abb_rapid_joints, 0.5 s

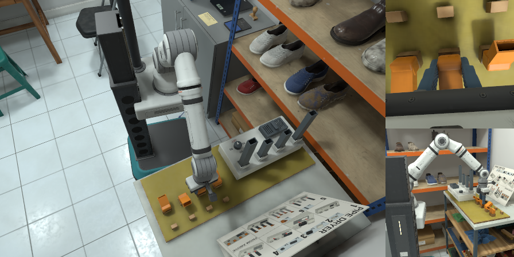R joints 89 38 96 0 46 -12, 67 -568 59, 0 0 -100, -98 -21 0, 35. Torso joints 450. Base. Camera -71 -888 1044, 15 51 -84, 97 -26 2
MoveAbsJ [89.3,37.8,96.2,0.0,45.9,-11.5], vmax, fine, tool0;
g_MoveTo 34.7;
Set_torso [450.0];
Set_base [0.0,0.0,0.0];

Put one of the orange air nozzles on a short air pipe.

MoveAbsJ [87.4,26.8,100.0,0.0,53.0,-9.7], vmax, fine, tool0;
g_MoveTo 0.4;
